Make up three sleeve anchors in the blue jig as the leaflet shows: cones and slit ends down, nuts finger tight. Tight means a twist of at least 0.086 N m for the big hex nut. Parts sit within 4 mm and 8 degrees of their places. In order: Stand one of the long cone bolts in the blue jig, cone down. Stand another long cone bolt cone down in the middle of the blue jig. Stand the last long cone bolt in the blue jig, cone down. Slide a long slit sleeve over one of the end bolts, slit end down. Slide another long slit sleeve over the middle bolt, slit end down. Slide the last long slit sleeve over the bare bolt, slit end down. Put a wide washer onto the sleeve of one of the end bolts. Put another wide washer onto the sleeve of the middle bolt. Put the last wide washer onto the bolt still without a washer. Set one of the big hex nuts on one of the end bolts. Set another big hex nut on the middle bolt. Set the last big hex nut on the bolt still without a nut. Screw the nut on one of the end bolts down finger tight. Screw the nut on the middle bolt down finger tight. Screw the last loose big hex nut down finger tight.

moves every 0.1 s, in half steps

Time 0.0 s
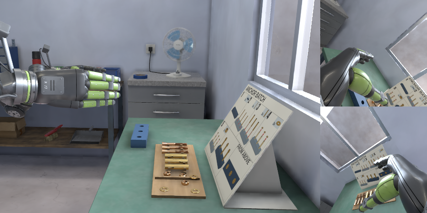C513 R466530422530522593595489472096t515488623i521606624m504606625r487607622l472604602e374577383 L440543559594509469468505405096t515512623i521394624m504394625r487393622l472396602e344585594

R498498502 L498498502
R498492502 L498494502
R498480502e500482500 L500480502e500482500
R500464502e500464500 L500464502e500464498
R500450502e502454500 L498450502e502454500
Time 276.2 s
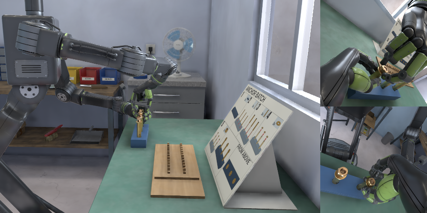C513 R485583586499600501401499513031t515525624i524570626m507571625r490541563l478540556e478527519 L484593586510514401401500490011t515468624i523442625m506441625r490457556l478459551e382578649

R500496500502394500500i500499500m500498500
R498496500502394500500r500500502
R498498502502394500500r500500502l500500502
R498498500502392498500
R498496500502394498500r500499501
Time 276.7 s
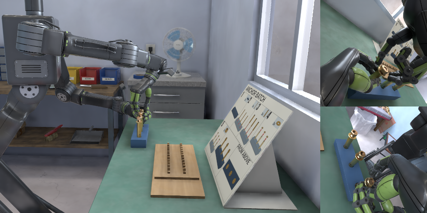C513 R485583587499600500435500424030t515524625i524570626m506569625r490541566l478540559e471522541 L484593586510514401401500490011t515468624i523442625m506441625r490457556l478459551e382578649

R500496498502394498500l501500501
R498498498502394500500l501499501
R498500496502394500500e510488486
R498500496502396500500e513502476
R498498498502396502500e517506463
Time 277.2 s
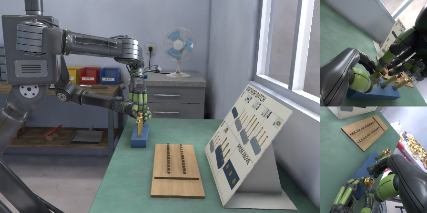C513 R485582587500600500529500404030t515524625i524570626m506569625r490540566l479539560e472518540 L484592586510514401401500490011t515468624i523442625m506441625r490457556l478459551e382578648

R498498498502396502500e521504451
R498500496502396502500e522504445
R500498496504396500500
R500498496504394500500e524472433
R500498496502394502500
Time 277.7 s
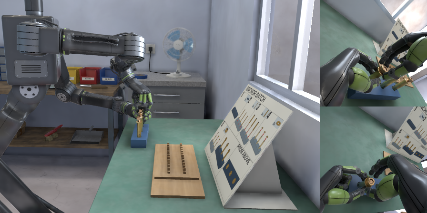C513 R485582587500600500596500472030t515524625i524570626m506569625r490540566l479539560e479516525 L484593586510514401401500490011t515468624i523442625m506441625r490457556l478459551e382578649

R498500496502400502500
R498498496502436500500
R498498496500476500500
hold
hold
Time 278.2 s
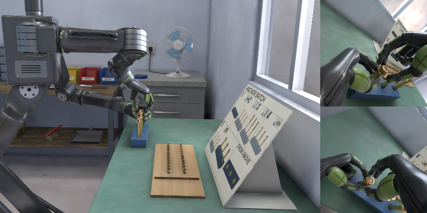C513 R484582586500600499599500511030t515524625i524570626m506569625r490540566l479539560e481511515 L484593586510514401401500490011t515468624i523442625m506441625r490457556l478459551e382578649

hold
hold
R500498500502500500500t500506500i500494500m500495500
R500498502
R500498502t500506500i500494500m500495500
Rt500505500i500494500m500495500
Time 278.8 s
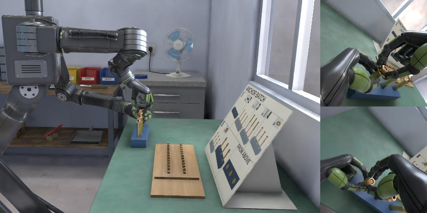C513 R485582587500600500599500511018t515530625i524563626m506564625r490540566l479539560e481511515 L484593586510514401401500490011t515468624i523442625m506441625r490457556l478459551e382578649

Rt500505500i500494500m500495500
Rt500500499i500499500m500494500
Rt501507498i499497499m500498499
R498498498502508500500t502516495i498493497m499496497r500500498l500501498
R498500498500544500500t502519494i498492497m499495496r500500497l501500497
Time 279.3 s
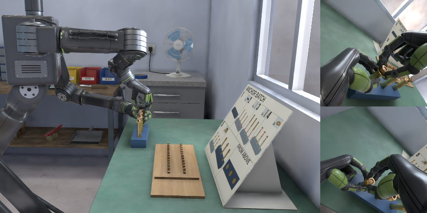C513 R485582587500600501600500504014t515532624i524561626m506561625r490540565l479539558e481511515 L484593586510514401401500490011t515468624i523442625m506441625r490457556l478459551e382578649

R498500500498582500500t502517495i499491497m500494497r500500497l501500497
R496498502498600500500m500492497r500500497l501500497
R496498502498604500500t504518494i498490497m500491497r500500497
R498498500496604500500t504520493i497489496m500489496r500500497l500500498
R498498498496606500500t505521492m499489495r500500497l500500498
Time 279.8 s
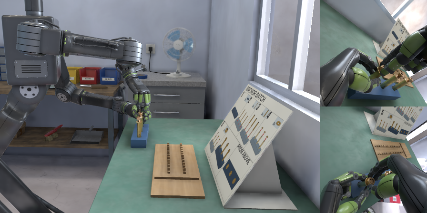C513 R485583588500600500563501422013t513533624i524560625m507562626r491540560l479539554e476520532 L484593586510514401401500490011t515468624i523442625m506441625r490457556l478459551e382578649

R498498498498604500500i498489496l500500498
R498498498498604500500t506521493r499501497l500501498
R500498500498604500500
R500496500498602498500
R500496498498602498500i497488496r500501499l500501499
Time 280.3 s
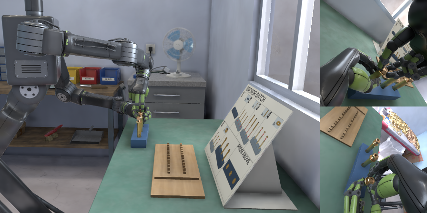C513 R485583588500600500471500404012t514534624i524561626m505561625r490540557l479541552e470521543 L484593586510514401401500490011t515468624i523442625m506441625r490457556l478459551e382578649

R502498496498604500500
R502498494498604500500
R502498494498602498500i498487495r500502499
R500498494498604498500
R500498494498604498500
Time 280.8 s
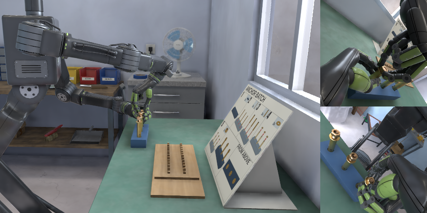C513 R486583587500600500404500471011t514534624i525561626m505561625r490543556l478541551e473525536 L484593586510514401401500490011t515468624i523442625m506441625r490457556l478459551e382578649

R500498494498602498500
R500498494498602498500e525514393
R498500494498604498500
R498500494498606498500
R498500494498604498500
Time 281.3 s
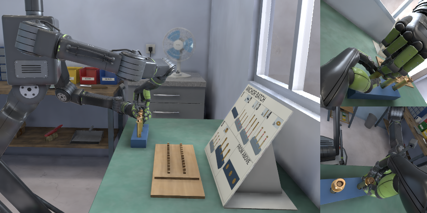C513 R486583587500600499422500563011t514534624i525561625m505561625r490543556l478541551e479529509 L484593586510514401401500490011t515468624i523442625m506441625r490457556l478459551e382578649

R496500494500596498500
R494500496500560500500
R496500498502522500500
hold
Rt506520493i496486495
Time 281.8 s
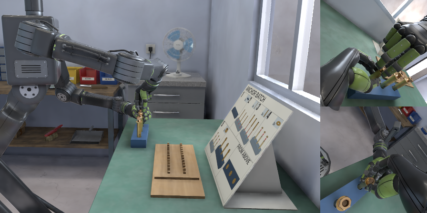C513 R486583586499600501450499587011t513534624i525561625m505561625r490543556l478541551e478530496 L484593586510514401401500490011t515468624i523442625m506441625r490457556l478459551e382578649

hold
hold
hold
hold
R498498498t504515495i499489496m501493497
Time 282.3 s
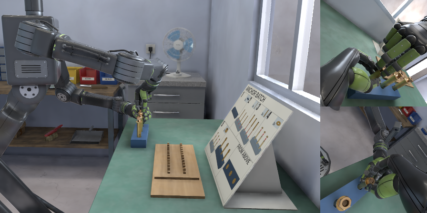C513 R485583586500600501450499586012t514534624i523561626m505561625r490543556l478541551e478530495 L484593586510514401401500490011t515468624i523442625m506441625r490457556l478459551e382578649

Rt501505499i500496499m500497499
Rt500499500i500501500m500501500
R498498498500494500500t500497500i499503500m499503500
R498498498500456500500t500495500i499505500m500506500
R500496500502416500500t501491500i499508499m500508500r500500503l500500503
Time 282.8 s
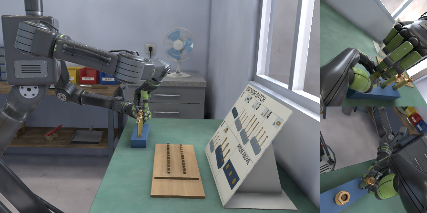C513 R485583586500600500432500573021t514529624i523566626m505566625r490543556l478541551e479530499 L484593586510514402401500490011t515468624i523442625m506441625r490457556l478459551e382578649

R500496504504398500500t501493500i500506499m501506500r500499504l500499503
R498496504502394502500t501496500i501502500m501502500r500498507l501498506
R498496502502394502500
R498496502502394500500r500501503l500500503
R498496500502394498500i500499500r500500502l500500502
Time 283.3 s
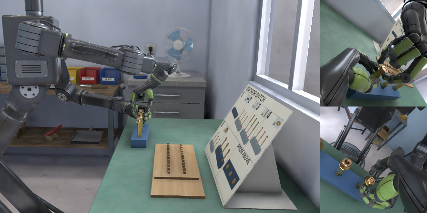C513 R486583587499600501401500485030t515524624i524570626m506569625r490542564l479540558e476527527 L484593586510514401401500490011t515468624i523442625m506441625r490457556l478459551e382578649

R498496500502394500500
R498496500502394500500
R498496500502394498500r500499501l500500501
R498498498502392498500 Lt500482494i499509497m499509496
R498498498502394498500
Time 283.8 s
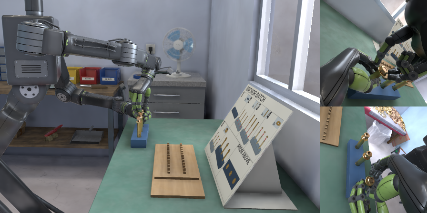C513 R485583588500600501459501409030t515524624i524569626m506569625r490540566l479539560e470521543 L484593586510514401401500490011t515468624i524442625m506441625r490457556l478459551e382578649

R498498496502396500500
R498498496502396500500e511486482
R498498496502396500500e515504472
R496500498502396500500e519506457
R496500496502396500500e521510451
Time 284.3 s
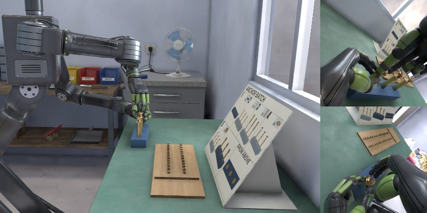C513 R485583587500600500554500416030t515524624i524569626m506569625r490540566l478539560e474519537 L484593586510514401401500490011t515468624i524442626m506441625r490457556l478459551e382578648

R498498496502396500500e522504441
R500498498502396502500
R500500496502396502500
R500498496504394500500
R500498496504402500500
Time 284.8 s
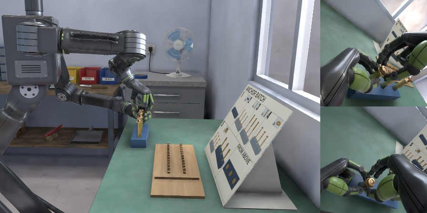C513 R485583587500600501600500499030t515524624i524569626m506569625r490540566l478539560e480514519 L484593586510514401401500490011t515468624i524442626m506441625r490457556l478459551e382578649

R498498496502438500500
R498498496
hold
hold
hold
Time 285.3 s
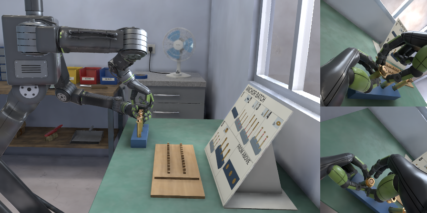C513 R484583587500600501599500516030t515524624i524569626m506569625r490540566l478539560e481511513 L484593586510514401401500490011t515468624i524442626m506441625r490457556l478459551e382578649

R500498498500500500500
Rt500505500i500494500m500495500 Lt501479493i498511496m499510496
L498504498t502474490i497514495m499512495
R498498500498500500500t500505500i500494500m500495500 Lt502473489i497514494m500513494
Rt500505500i500494500m500495500 L498504498
Rt500504500i500494500m500495500
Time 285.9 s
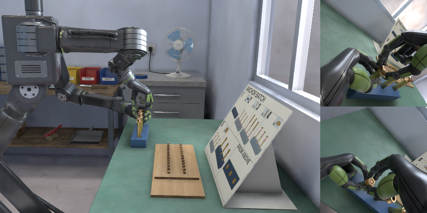C513 R485582587500600500599500517017t515530625i524562626m506563625r490540566l478539560e481511513 L484593586510514401401500490010t516467624i525442625m507441625r490457556l478459551e382578648

Rt500505500i500498500m500495500
Rt500502499i499497499m501500500
Rt501513496i498493497m500496497r500500499l500500499
Rt502522492i498487496m500491495r500500497l501500497
R500502498t503529488i497484494m499487493
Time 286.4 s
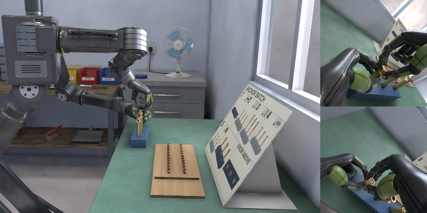C513 R485583587500600500599500517014t515532624i524560626m506561625r490540564l479539558e481511513 L484593586510514401401500490010t516467624i525442625m507441625r490457556l478459551e382578648

R498504498500508500500i497485494m499487494r500500497l501501497
R498504498500546500500t504527489i497485494m499486494r500500497
R496506498498588500500r500500497l500500498e486542566
R496506500498608500500r500500497l500500498
R496504502496612500500
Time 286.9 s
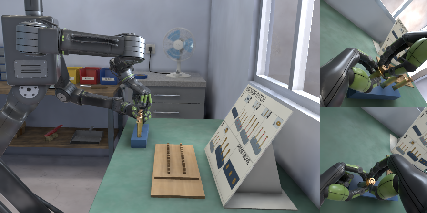C513 R485583587500600501593500464012t511533623i524559625m506561626r491540560l479540554e479517524 L484593586510514401401500490010t516467624i525442625m507441625r490457556l478459551e382578648

R496504500496612500500t509526490m500485493r500501498l500501498
R496506498496610500500
R496506498498612500500
R496506498498612500500t510527489m499484492r499501498l500501498
R498506500498612500500
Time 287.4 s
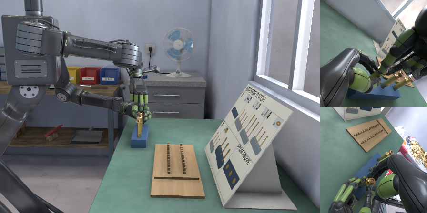C513 R485583587500600500516500401011t511533624i524558625m507561625r490541557l479541552e472522540 L484593586510514401401500490010t516467624i525442625m507441625r490457556l478459551e382578648

R500504500498608500500
R500504498498594500500t511527489r500502499
R500506498500580500500
R498504498500572498500
R498504496500572498500
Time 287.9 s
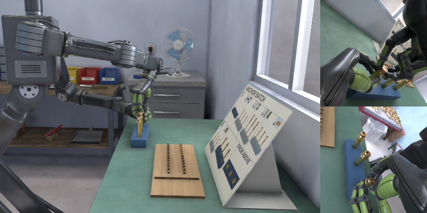C513 R486583587500600499438500422011t512533624i524559625m507561625r490543556l478542551e470523544 L484593586510514401401500490010t516467624i525442625m507441625r490457556l478459551e382578648

R500506496500572500500
R500506496500572500500t512527489
R500506496498572500500
R500506494498572500500 L498502504t501476490i496514494m498514493
R500506494498572500500
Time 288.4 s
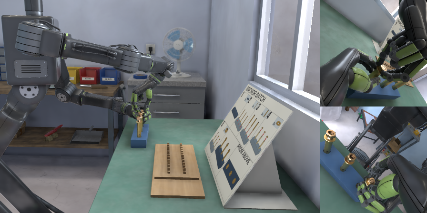C513 R485583587500600500403500476011t512533624i524559625m507561625r490543556l478542551e474527533 L484593585510514401400500490008t515465623i525443625m507441625r490457556l478459551e382578648

R502506492498566500500t513527489
R500506494498542500500
hold
R500506496500504500500 Li497514494
Rt514527488m498484491 Lt503479492
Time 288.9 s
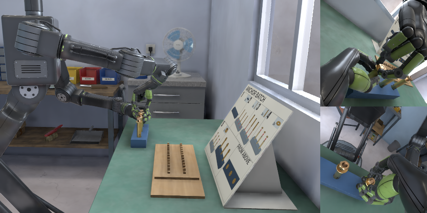C513 R486583587500600501400500507011t512533624i524559625m507561625r490543556l478542551e476529525 L484593585509514401400500491005t515463623i524444625m506442625r490457556l478459551e382579648

R500506494498502500500
hold
Rt514526489i496484494m500485492
Rt511520493i497487496m500489495 Lt502485494i497510496m500510495
R500502494t503507498i499495498m500496498 L500500514t500495499i499503499m500503499
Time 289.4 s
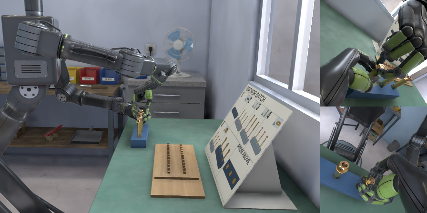C513 R486583587500600500400500507011t514534623i524560626m505560625r490543556l478542551e476529525 L484593584509514401400500491004t515463623i525444625m506442625r490457556l478459551e382579648

R500500494t499499500i501500500m500501500 Lt500501500i500499500m500499500
Rt500497500i500503500m500503500 L500498514t500503500i500497500m499497500
R498496496t501495500i500505500m500505500 Lt500504499i500496499m499496499
R498484496t502491500i500509499m501509500r500498504l500498504 L498498504t500509500i500490500m500490499r500500503l500500503
R500468498t502492501r500499503l500499503 L498500500t500510500i500489500m500490499r500501504l500501503
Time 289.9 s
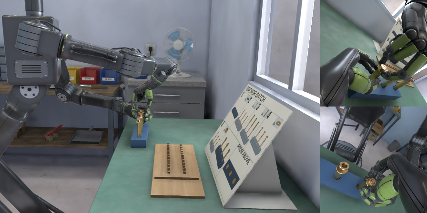C513 R486582587499600500400500508024t513527624i524566625m505566625r490542557l478541552e477528524 L484593587510514402401500490019t515470623i525437625m506435625r490457557l478459552e382578648

R500458500500496500500t501496501i499503500m501503500r500498506l501498505 L498500498t500506501i499493501m501495500r500502507l501502506
R498458498502490500500t501500500l500500503 Li499498500r500501504
R498468496502470500500l500500503 Lt500499500i499501500r500499503l500500503
R500484492502450500500r500500502l500500502e493470542 Lt500499500r500500502l500500502
R498492488502426500500r500500502e490464556 Lr500500502
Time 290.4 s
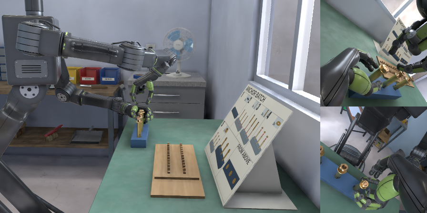C513 R486574586500600500401500486030t515524624i523569625m506569625r490540563l478540557e477522528 L484594586510514402401500490030t515476624i524431625m507430625r490458564l478460558e382578648

R498494484502410500500r500500502l500500501
R497496482502402500500t500500501r500500502l500500501 Lr500501501
R497496482502402500500r500500502 Lr500501501
R495498482502402500500
R495498482502402502500 L498496500
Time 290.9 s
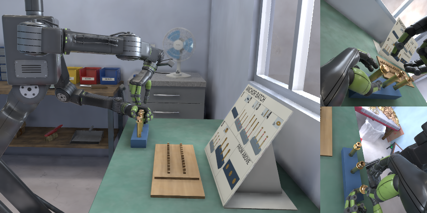C513 R486574583500600501449501414030t515524625i523569625m506569625r490540566l478540559e475514537 L484594587510514402401500490030t515476624i524431625m507430625r490460566l478461559e382578648

R497498480500402502500l501499501 L496492516
R497496480500402500500 L495486534
R497496480502402500500e515480468 L493474538500494500500
R497496480502404502500e513462462 L491462532500486500500e488492516
R497498480502404502500e511452458 L490448514502474500500e471470547
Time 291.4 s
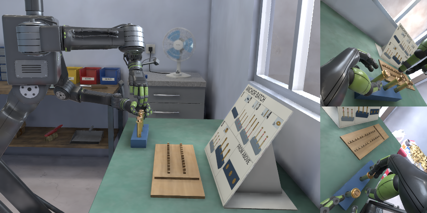C513 R485573578500600500538500408030t515524625i523569625m506569625r490540566l479539560e477506530 L483589594515514402401500485030t515476624i524431625m507430625r490460566l478461559e378576653

R497498480502406500500 L492436494502468500500e488442578
R495498482502422502500 L492440486500472498500e525418595
R498498486502442502500 L494452486496478496500e553408586
R500498488500452500500 L494464494498480498500e554416566
R500498490500452500500 L494468492500480500500e539444537
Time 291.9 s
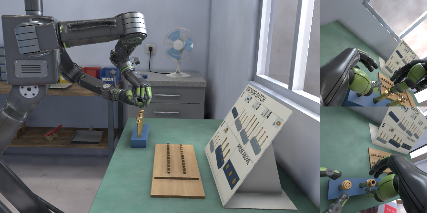C513 R485573574500600500588500452030t515524625i523569625m506569625r490540566l479539560e480498518 L482575593538513408408501462030t515476624i524431625m507430625r490460566l478461559e384555674

R500498486502434502500 L489466482500472502500
R499496480504414502500 L483460468500466500500
R499496476504406502500 L479466453502464500500
R499498476502402502500 L476476443500462500500
R501498478502402500500e483482394 L476494439500462500500
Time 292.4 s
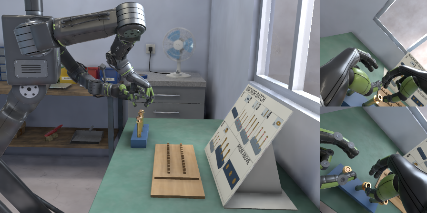C513 R485573570499600499596501528030t515524625i523569625m506569625r490540566l479539560e480493496 L479567585564514424423500436030t515476624i524431625m507430625r490460566l478461559e392559670

R501498480504404502500e477480401 L476508439500462500500
R500498484502416502500 L478522447500460500500
R502496488502432500500e482498443 L481534455500460498500
R500498494502460500500e489506462 L483548465500460498500
L487554470498462498500
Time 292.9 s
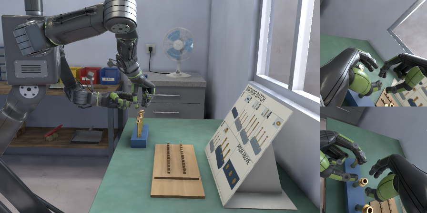C513 R485573566500600500557500582030t515524625i523569625m506569625r490540566l479539560e475490478 L475575573586514452451500413030t515476624i524431625m507430625r490460566l478461559e393579643

R500498500 L489560476498464500500e491534408
L489558480500466500500e493522416
L492548484500472500500e494516430
L494534488500480500500
L496516496500488500500
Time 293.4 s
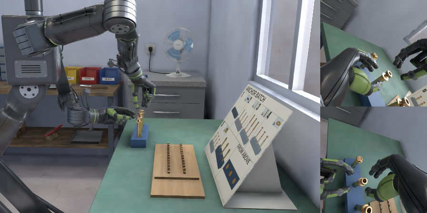C513 R485573566500600500557500582030t515524625i523569625m506569625r490540566l479539560e475490478 L473589569597514478477500403030t515476624i524431625m507430625r490460566l478461559e391586622

L498504500
hold
hold
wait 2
R496498502
L498498502
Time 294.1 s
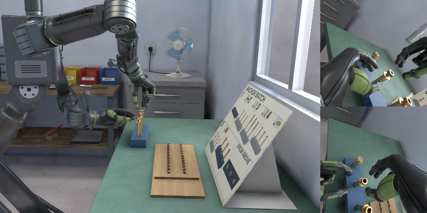C513 R485573566500600500557500582030t515524625i523569625m506569625r490540566l479539560e475490478 L473589569597514479479500402030t515476624i524431625m507430625r490460566l478461559e390586621

R496498504
R496498502
L498498502
hold
R498502504 L504502500
R496508510500500502500 L518508495
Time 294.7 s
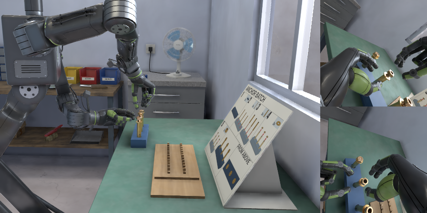C513 R485573566500600500557500582030t515524625i523569625m506569625r490540566l479539560e475490478 L474590569597514479479500402030t515476624i524431625m507430625r490460566l478461559e391586621

R494512512500512502500 L528512493
R496506506500540500500 L528510493
R496504502500548498500 L524504495
R496512502500528498500 L522502495
R496520502 L518500495
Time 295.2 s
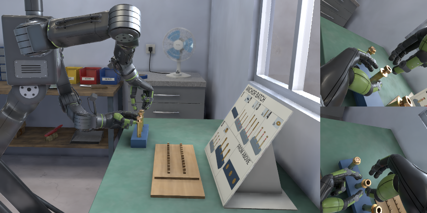C513 R484576568499600501576500566030t515524625i523569625m506569625r490540566l479539560e478496483 L481592567597514479479500402030t515476624i524431625m507430625r490460566l478461559e395585618

R498524500
R498518500
R496508500 L498498502
hold
R498498502
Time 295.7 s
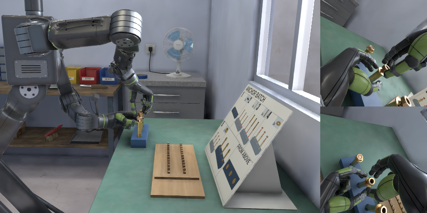C513 R484580567499600500576500565030t515524625i523569625m506569625r490540566l479539560e478499483 L482592567597514479479500402030t515476624i524431625m507430625r490460566l478461559e395585617

hold
Lt500495500i500504500m500505500
hold
Li500504500m500505500
Lt500496500i500504500m500505500
Lt500496500i500504500m500505500
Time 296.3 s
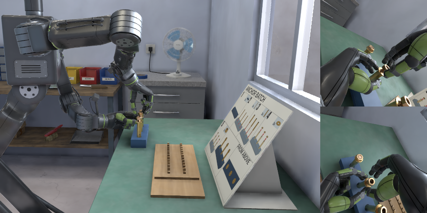C513 R484580568499600500576500565030t515524625i523569625m506569625r490540566l479539560e478499483 L482592567597514479479500402019t515471624i524436625m507437625r490460566l478461559e395585617

Lt500496500i500504500m500505500
Lt500498500i500504500m500503500
Lt500501500i500505500m500500499
Lt500496499i500501500m499503499
Lt501488497i499503499m499506498r500500499l501500499
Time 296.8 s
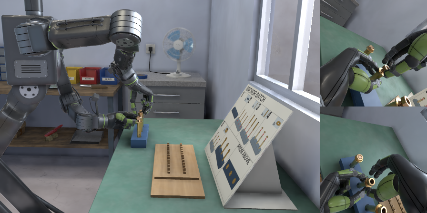C513 R484580568499600500576500565030t515524625i523569625m506569625r490540566l479539560e478499483 L482592567597514479479500402015t515470625i524441626m506440625r490460566l478461559e395585617

Lt502481494i498506497m499508497r500500497l501500497
Lt502480494i498508497m500509496
Li499509497m500510496r500500497l501500497
Lt501482494i499509497r500500497
Ll500500498
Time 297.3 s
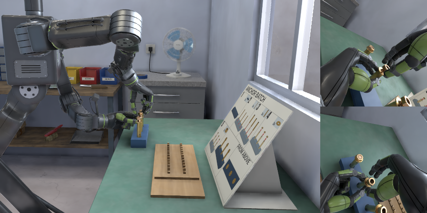C513 R484580568499600500576500565030t515524625i523569625m506569625r490540566l479539560e478499483 L482592567597514479479500402012t516467624i524440625m507441626r490460561l479461555e395585617

Lr500500497l500500498
hold
Lm499510495r500499497l500499498
L498500500
L498502500
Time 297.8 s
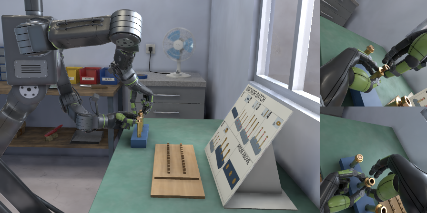C513 R484580568499600500576500565030t515524625i523569625m506569625r490540566l479539560e478499483 L482592567597514479479500402011t516467624i524440625m506441625r490459557l479460552e395585617

L498504500r499499499l500499499
hold
L498502502
Lr500498499
hold
Rt500507500i500495500m500495500
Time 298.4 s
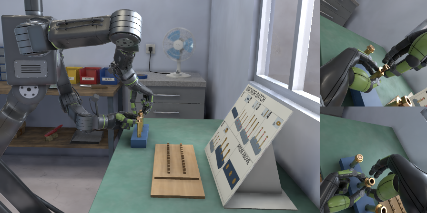C513 R484580568499600500576500565030t515524625i523569625m506569625r490540566l479539560e478499483 L482593567597513479479500402012t516467624i524440625m506441625r490457556l478459551e395585617

R500500500498500498500
R502502500t500506500i500494500m500495500
Rt500506500i500495500m500495500
Rt500505500i500494500m500495500
Rt500501500i500499500m500495500
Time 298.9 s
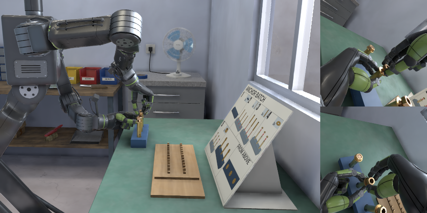C513 R485581567500600499576500565015t515532625i524562626m506561626r490540566l479539560e478500484 L482592567597513479479500402012t516467624i524440625m506441625r490457556l478459551e395585617

Rt500500499m500497500
Rt501511496i499494498m500497498r500500499l500500499
R498498502500520500500t502520494i499490497m500495497r500500497l500500497
R498500502500560500500m500495497l501500497
R496500504498590498500i498490497r500500497
